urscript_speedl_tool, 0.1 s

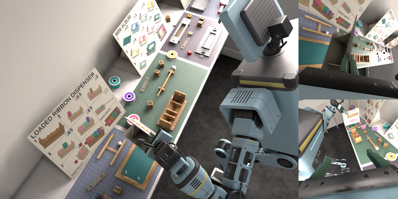R 401 939 1065, -42 49 -76, -85 9 52, 110. L 2 1033 499, -26 67 70, 55 -49 67, 3. Base. Camera 1235, -1 84 55, 100 1 0

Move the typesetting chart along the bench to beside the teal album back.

speedl(in_tool([0.000, 0.000, 0.000, 0.00, 0.00, 0.00]), a=5) # right
rq_move(0) # right
speedl(in_tool([-0.002, -0.209, -0.076, 0.35, 0.26, -0.38]), a=5) # left
rq_move(255) # left
set_base([0.000, 0.000, 0.00])
